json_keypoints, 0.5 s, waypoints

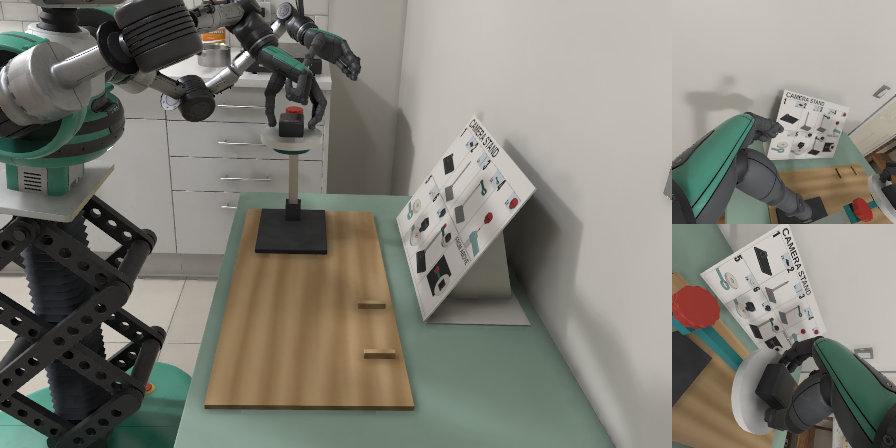R 477 -57 291, -1 -46 -89, 100 -2 0, 58, tips 14 10 124, 24 83 125, 6 83 125, -10 40 61, -21 40 55. L 555 264 331, -2 -89 -46, -100 0 5, 96, tips 15 12 123, 21 -106 124, 4 -106 125, -13 -107 122, -28 -104 102. Base. Camera 508 -1166 622, 5 90 -44, 100 -3 5
{"right": {"points": [477.9, -1.9, 397.4, 437.8, -56.1, 290.8, 516.0, -57.5, 290.7], "thumb": [14.4, 9.9, 124.1], "index": [23.8, 83.1, 125.2], "middle": [6.4, 83.2, 125.2], "ring": [-9.6, 40.2, 61.2], "little": [-21.4, 39.7, 54.9]}, "left": {"points": [557.9, 370.4, 385.3, 497.1, 263.8, 333.2, 613.0, 263.6, 327.8], "thumb": [15.1, 12.0, 123.1], "index": [21.1, -105.6, 124.2], "middle": [4.0, -106.2, 125.3], "ring": [-12.6, -106.9, 121.5], "little": [-28.1, -104.4, 102.2]}, "base": [0.0, 0.0, 0.000]}

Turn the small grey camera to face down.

{"right": {"points": [490.1, -4.4, 463.1, 449.6, -58.6, 356.5, 528.4, -60.0, 356.4], "thumb": [14.5, 9.2, 124.0], "index": [23.7, 83.5, 125.2], "middle": [6.4, 83.6, 125.2], "ring": [-9.5, 40.0, 64.1], "little": [-21.4, 38.7, 58.9]}, "base": [0.0, -0.1, 0.000]}
